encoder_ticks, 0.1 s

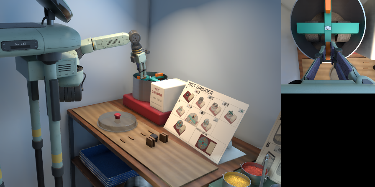R joints -70 108 78 92 78 87 -26, 773 183 998, 27 0 -96, 0 -100 0, 13. Torso joints 620. Base. Camera -265 -1237 1479, 56 76 -33, 82 -58 4
1256,3272,2931,3095,2940,3040,1757,13,620,0,0,2048

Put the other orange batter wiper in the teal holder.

1257,3272,2933,3094,2940,3041,1757,24,620,0,0,2048
